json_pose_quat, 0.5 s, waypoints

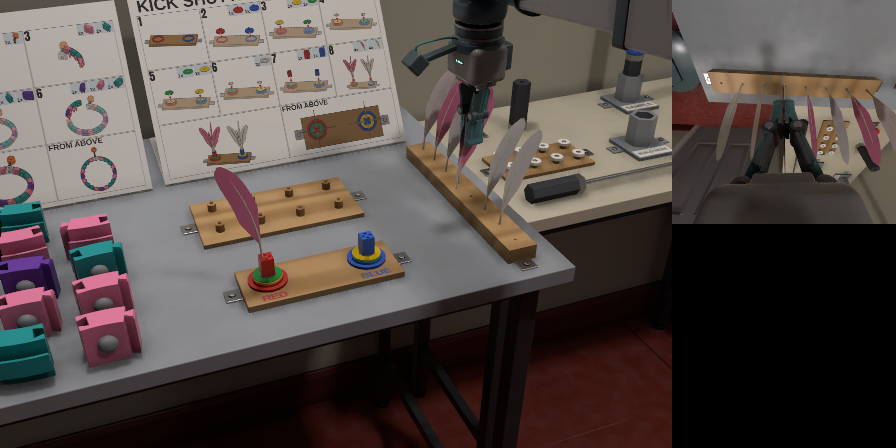R 769 120 126, 0 0 -100, 100 9 0, 0. Base. Camera -84 603 585, 81 -26 -53, -33 -94 -3
{"arm": {"position": [0.769, 0.120, 0.126], "rotation": [0.001, 0.674, 0.739, -0.002], "gripper": 0.000}, "base": [0.000, 0.000, 0.000]}

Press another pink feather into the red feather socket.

{"arm": {"position": [0.749, 0.261, 0.142], "rotation": [0.008, 0.385, 0.923, -0.002]}}
